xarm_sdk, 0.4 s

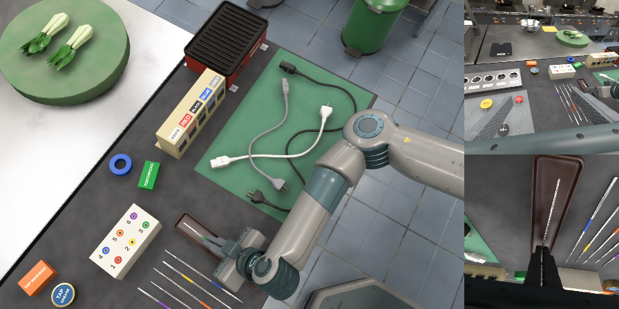R 655 28 26, 62 -5 -78, 8 100 0, 4. L 513 382 279, 77 -26 -59, -17 -96 21, 128. Camera 541 146 974, 19 -34 -92, -85 -53 2
right.set_servo_cartesian([654.9, 28.0, 26.1, 179.9, 38.8, 175.4])
right.set_gripper_position(26)
left.set_servo_cartesian([513.5, 381.6, 279.0, 160.7, -51.5, 5.5])
left.set_gripper_position(850)

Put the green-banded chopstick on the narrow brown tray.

right.set_servo_cartesian([655.1, 26.9, 19.0, 179.5, 38.9, 175.2])
right.set_gripper_position(2)
left.set_servo_cartesian([513.4, 381.5, 279.1, 160.8, -51.6, 5.4])
